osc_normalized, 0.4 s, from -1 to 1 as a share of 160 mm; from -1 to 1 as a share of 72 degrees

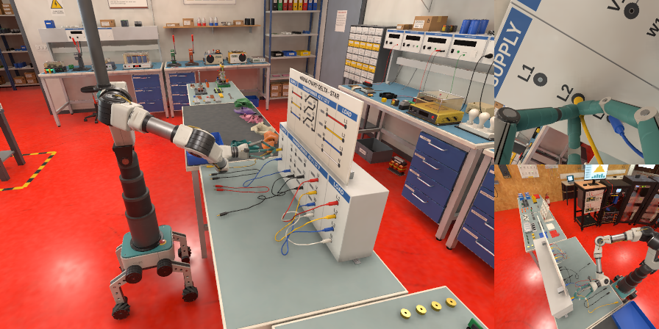R 761 -135 969, 100 -5 -4, -4 1 -100, 0, tips 0 -1 198, 6 3 198, -6 0 198. Base. Camera 249 -1415 1619, 24 85 -48, 96 -28 -1

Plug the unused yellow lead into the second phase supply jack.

[0.031, -0.009, 0.001, 0.000, 0.000, 0.000, 0.96, 0.000, 0.000, 0.000, 0.000, 0.000, 0.000, 0.000, 0.000, 0.000, -0.002, 0.000, 0.000]
